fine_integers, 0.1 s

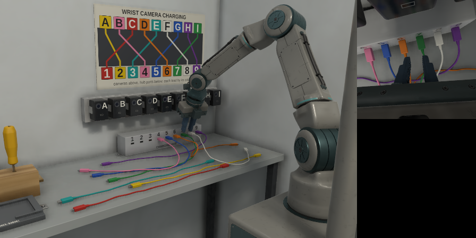R 643 -24 88, 41 -7 -91, -13 -99 1, 22. Camera -347 766 401, 78 -59 -21, -60 -80 2
64335,-2417,8827,30266,-1970,6502,2169

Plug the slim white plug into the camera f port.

60601,-6054,9403,29945,-3358,6422,2169
